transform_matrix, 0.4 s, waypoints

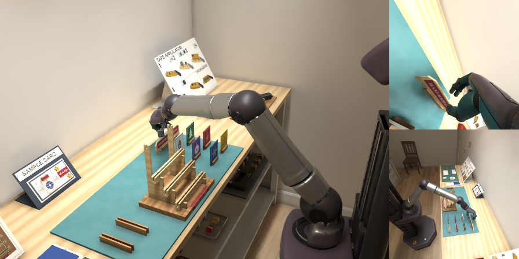R 658 -348 82, -11 -58 -81, 98 -19 0, 25, tips 15 26 124, 24 67 125, 6 67 125, -10 40 66, -22 39 59. Base. Camera 160 902 796, 25 -84 -47, -96 -27 -2
matrix: 0.153 0.983 -0.107 0.658 0.796 -0.186 -0.576 -0.348 -0.586 0.003 -0.810 0.082; gripper: 0.025; thumb: 0.015 0.026 0.124; index: 0.024 0.067 0.125; middle: 0.006 0.067 0.125; ring: -0.010 0.040 0.066; little: -0.022 0.039 0.059
base: 0.000 0.000 0.000

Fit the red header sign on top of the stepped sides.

matrix: 0.151 0.982 -0.111 0.655 0.792 -0.187 -0.581 -0.358 -0.592 -0.001 -0.806 0.038; gripper: 0.026; little: -0.021 0.039 0.059
